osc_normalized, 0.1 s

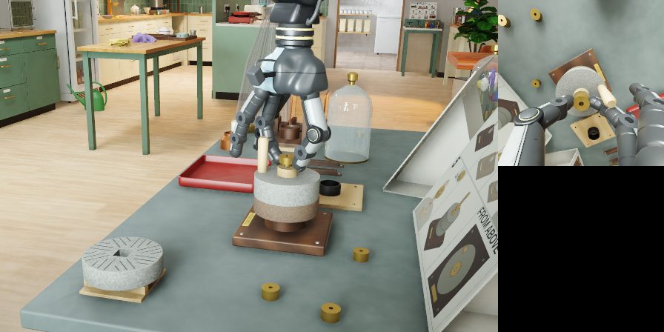R 691 17 941, -1 -1 -100, -68 73 0, 22, tips 0 -23 175, 30 94 176, 0 22 178, -30 95 176. Camera 588 -850 1190, 4 95 -30, 100 -4 2

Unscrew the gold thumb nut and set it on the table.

[0.000, 0.000, 0.000, 0.000, 0.000, -0.028, 0.70, 0.000, 0.000, 0.000, 0.000, 0.000, 0.000, 0.000, 0.013, 0.001, 0.000, 0.000, 0.000]
